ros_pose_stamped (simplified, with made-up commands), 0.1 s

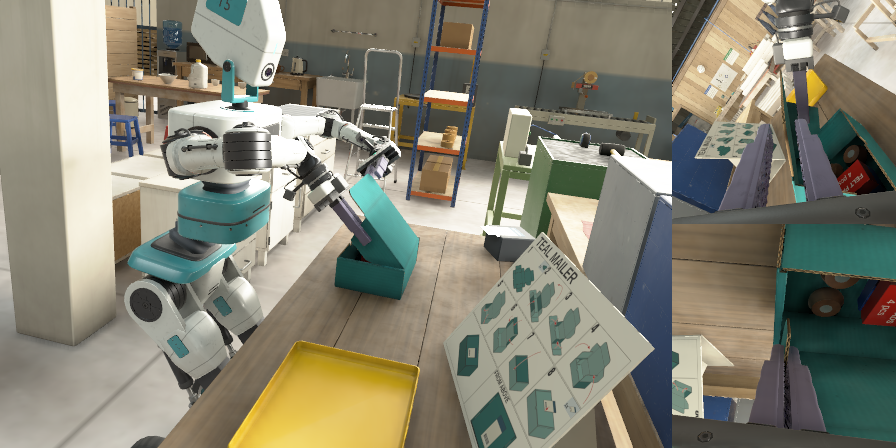R 468 -131 135, 71 0 -70, 4 100 4, 2. L 426 97 229, 10 -99 -12, -72 1 -70, 24. Base. Camera 699 -1353 579, -23 92 -32, 96 27 9
right_pose: {position: {x: 0.4682, y: -0.1308, z: 0.1346}, orientation: {x: 0.025, y: 0.922, z: 0.009, w: 0.386}}
right_gripper: {position: 0.0023}
left_pose: {position: {x: 0.4263, y: 0.0966, z: 0.2294}, orientation: {x: 0.324, y: -0.674, z: 0.625, w: 0.223}}
left_gripper: {position: 0.0241}
base: {forward: 0.0000, left: 0.0000, turn_left: 0.000}

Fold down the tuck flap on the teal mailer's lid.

right_pose: {position: {x: 0.4689, y: -0.1332, z: 0.1315}, orientation: {x: 0.028, y: 0.925, z: 0.007, w: 0.380}}
right_gripper: {position: 0.0002}
left_pose: {position: {x: 0.4241, y: 0.0821, z: 0.2269}, orientation: {x: 0.331, y: -0.673, z: 0.625, w: 0.217}}
